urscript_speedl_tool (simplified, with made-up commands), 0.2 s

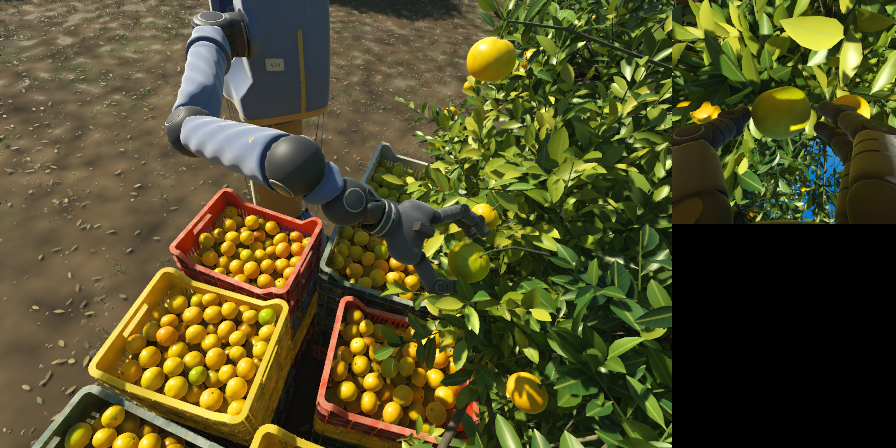R 281 479 341, 90 43 -6, 28 -46 85, 86, tips 0 -55 177, 15 53 178, -15 53 178. Camera 1953, 6 76 65, 100 -8 0

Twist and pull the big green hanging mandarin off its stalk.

speedl(in_tool([0.003, 0.000, 0.031, 0.00, 0.00, 0.00]), a=5)
rq_move(110)
set_thumb([0.000, 0.000, 0.000])
set_index([0.000, 0.000, 0.000])
set_middle([0.000, 0.000, 0.000])
